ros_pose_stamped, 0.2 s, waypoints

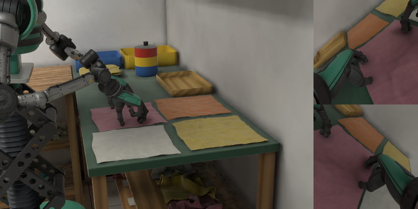R 410 -203 15, 1 10 -100, 98 19 3, 50, tips 15 14 124, 24 79 126, 6 79 125, -10 40 66, -22 39 59. L 397 -6 16, 2 -10 -99, -100 5 -3, 50, tips 15 -14 124, 24 -79 125, 6 -79 125, -10 -40 66, -21 -39 60. Base. Camera 227 -1599 533, 19 93 -31, 98 -21 -4
right_pose: {position: {x: 0.4101, y: -0.2027, z: 0.0153}, orientation: {x: -0.636, y: -0.770, z: -0.040, w: 0.029}}
right_gripper: {position: 0.0503}
right_thumb: {thumb_x: 0.0151, thumb_y: 0.0142, thumb_z: 0.1243}
right_index: {index_x: 0.0238, index_y: 0.0795, index_z: 0.1256}
right_middle: {middle_x: 0.0063, middle_y: 0.0794, middle_z: 0.1253}
right_ring: {ring_x: -0.0103, ring_y: 0.0397, ring_z: 0.0660}
right_little: {little_x: -0.0216, little_y: 0.0389, little_z: 0.0593}
left_pose: {position: {x: 0.3968, y: -0.0060, z: 0.0159}, orientation: {x: 0.688, y: -0.724, z: 0.044, w: 0.025}}
left_gripper: {position: 0.0498}
left_thumb: {thumb_x: 0.0150, thumb_y: -0.0145, thumb_z: 0.1241}
left_index: {index_x: 0.0240, index_y: -0.0794, index_z: 0.1251}
left_middle: {middle_x: 0.0062, middle_y: -0.0792, middle_z: 0.1250}
left_ring: {ring_x: -0.0099, ring_y: -0.0402, ring_z: 0.0658}
left_little: {little_x: -0.0215, little_y: -0.0390, little_z: 0.0597}
base: {forward: 0.0000, left: 0.0000, turn_left: 0.000}

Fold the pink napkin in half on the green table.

right_pose: {position: {x: 0.4100, y: -0.2027, z: 0.0121}, orientation: {x: -0.637, y: -0.770, z: -0.040, w: 0.029}}
right_gripper: {position: 0.0496}
right_thumb: {thumb_x: 0.0152, thumb_y: 0.0144, thumb_z: 0.1243}
right_index: {index_x: 0.0238, index_y: 0.0792, index_z: 0.1256}
right_middle: {middle_x: 0.0060, middle_y: 0.0790, middle_z: 0.1254}
right_ring: {ring_x: -0.0104, ring_y: 0.0397, ring_z: 0.0657}
right_little: {little_x: -0.0215, little_y: 0.0387, little_z: 0.0596}
left_pose: {position: {x: 0.3971, y: -0.0066, z: 0.0119}, orientation: {x: 0.688, y: -0.724, z: 0.044, w: 0.026}}
left_gripper: {position: 0.0497}
left_thumb: {thumb_x: 0.0151, thumb_y: -0.0148, thumb_z: 0.1241}
left_index: {index_x: 0.0239, index_y: -0.0796, index_z: 0.1251}
left_middle: {middle_x: 0.0062, middle_y: -0.0792, middle_z: 0.1249}
left_ring: {ring_x: -0.0100, ring_y: -0.0404, ring_z: 0.0656}
left_little: {little_x: -0.0212, little_y: -0.0390, little_z: 0.0598}
base: {forward: 0.0001, left: 0.0000, turn_left: 0.000}
